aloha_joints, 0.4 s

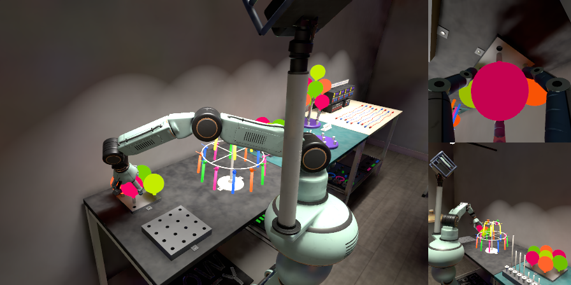R joints -46 66 45 -33 72 51, 540 404 908, 28 -37 -89, 96 17 23, 84, tips 0 -50 147, 44 24 147, -43 25 147. Torso joints 305. Base. Camera -385 866 1579, 63 -65 -42, -70 -71 4
[-0.798, 1.155, 0.791, -0.579, 1.261, 0.897, 0.59, 0.000, -0.050, 0.147, 0.044, 0.024, 0.147, -0.043, 0.025, 0.147, 0.305, 0.000, 0.000, 0.000]

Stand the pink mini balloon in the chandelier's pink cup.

[-0.772, 0.888, 1.062, -0.582, 1.246, 0.879, 0.49, 0.000, -0.041, 0.146, 0.036, 0.018, 0.147, -0.035, 0.018, 0.146, 0.305, 0.000, 0.000, 0.000]
